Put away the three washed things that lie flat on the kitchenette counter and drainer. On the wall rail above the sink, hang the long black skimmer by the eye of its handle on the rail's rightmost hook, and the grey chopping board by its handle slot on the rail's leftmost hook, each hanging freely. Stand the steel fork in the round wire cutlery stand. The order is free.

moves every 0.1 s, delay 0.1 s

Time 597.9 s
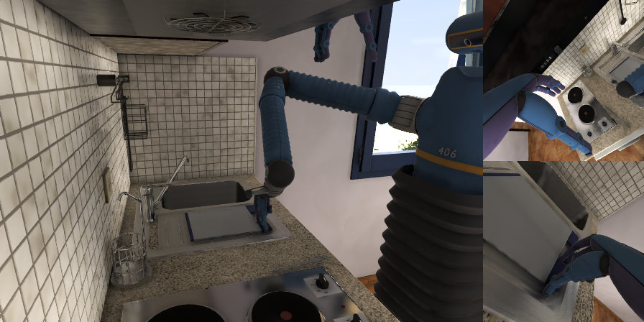C516 R523619481500600499472501596041t515501643i515579642m506535579r491531569e542500560 L563486423500600500596500528116t515527639i523389642m506389642r490388637e638464322

Rm500500496r500500496
Ri501485497m500500496r500501496
Rm500500496
Rm500500496r500501497
Rm500500496r500501497
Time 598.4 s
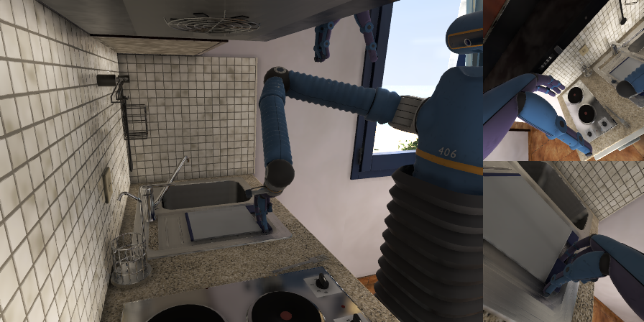C516 R523619481501600499472501596040t515502643i515578642m506535572r491532563e542500561 L563486423500600500596500528116t515527639i523389642m506389642r490388637e638464322

hold
Rm500501496r500501497
hold
R501498500501500500500m500501497r500502498
R501496500501500499500
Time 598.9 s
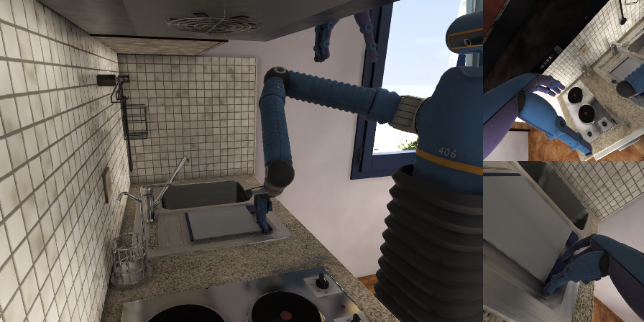C516 R523619481501600499472501596040t515502643i515578642m506536567r491534559e542500560 L563486423500600500596500528116t515527639i523389642m506389642r490388637e638464322

R501493500501500498500
R501491501501500497500
R501492501
R502493501501500499500
R507494502
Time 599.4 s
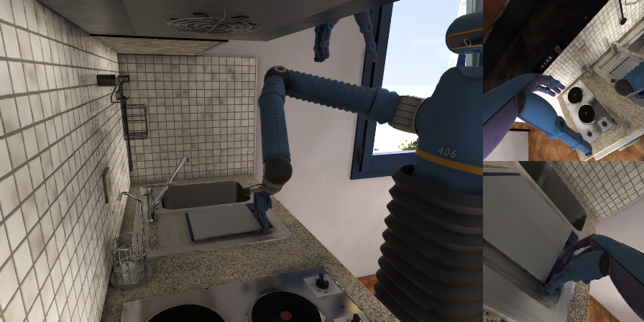C516 R524616482505600500472501596040t515502643i515578642m506536566r491535558e543499561 L563486423500600500596500528116t515527639i523389642m506389642r490388637e638464322

R514496503
R523498505501500500500
R529498507
R533498509
R535498509e501499503
